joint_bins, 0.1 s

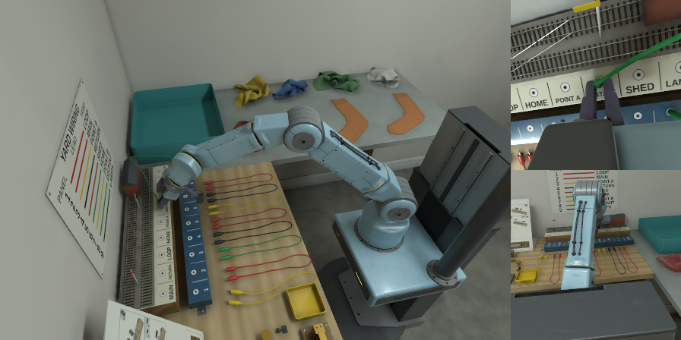R joints 13 45 1 74 5 33 -34, 771 -138 87, 57 -1 -82, 3 -100 3, 10. Torso joints 449. Base. Camera 620 565 865, -15 -71 -69, -98 20 0

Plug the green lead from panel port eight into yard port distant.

128 129 128 129 128 127 128 2 128 128 128 128
